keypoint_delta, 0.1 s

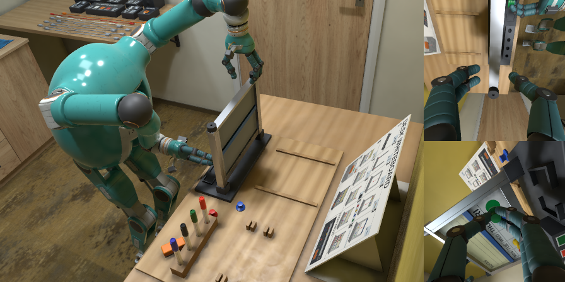R -128 869 922, 90 5 -44, 18 86 47, 6, tips 0 -13 145, 12 9 146, -12 11 147. L 7 652 1046, 2 100 1, -87 1 49, 50, tips 0 34 145, 12 -33 146, -12 -33 146. Base. Camera 980, -9 65 75, 99 14 0

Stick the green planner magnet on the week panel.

R503499499501505504499496498t500511496i500493497m500490496 L499527497495500501503500496t500500500i500499500m500500500 B500500500
